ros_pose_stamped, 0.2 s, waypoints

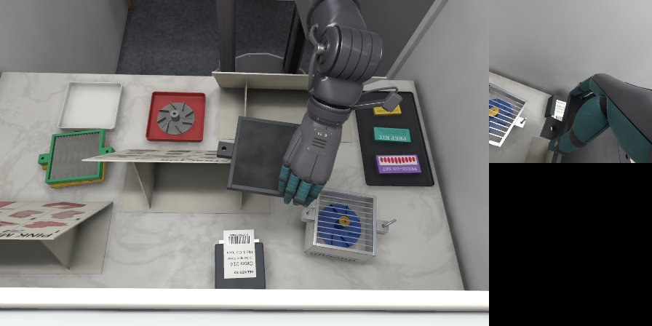R 825 -22 344, -5 1 -100, 94 -34 -5, 84, tips 15 -4 123, 21 94 122, 4 97 123, -12 101 120, -28 89 104. Base. Camera 1035 -163 902, -40 4 -92, 4 100 3
pose: {position: {x: 0.8253, y: -0.0223, z: 0.3442}, orientation: {x: -0.819, y: -0.573, z: 0.016, w: 0.016}}
gripper: {position: 0.0844}
thumb: {thumb_x: 0.0155, thumb_y: -0.0039, thumb_z: 0.1232}
index: {index_x: 0.0212, index_y: 0.0943, index_z: 0.1216}
middle: {middle_x: 0.0044, middle_y: 0.0968, middle_z: 0.1229}
ring: {ring_x: -0.0125, ring_y: 0.1007, ring_z: 0.1198}
little: {little_x: -0.0280, little_y: 0.0893, little_z: 0.1038}
base: {forward: 0.0000, left: 0.0000, turn_left: 0.000}

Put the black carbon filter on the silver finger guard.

pose: {position: {x: 0.8458, y: 0.0256, z: 0.3422}, orientation: {x: -0.800, y: -0.600, z: -0.003, w: 0.027}}
gripper: {position: 0.0704}
thumb: {thumb_x: 0.0165, thumb_y: 0.0592, thumb_z: 0.1062}
index: {index_x: 0.0200, index_y: 0.0624, index_z: 0.1216}
middle: {middle_x: 0.0049, middle_y: 0.0696, middle_z: 0.1199}
ring: {ring_x: -0.0118, ring_y: 0.0908, ring_z: 0.1213}
little: {little_x: -0.0279, little_y: 0.0891, little_z: 0.1039}
base: {forward: 0.0001, left: -0.0003, turn_left: 0.000}
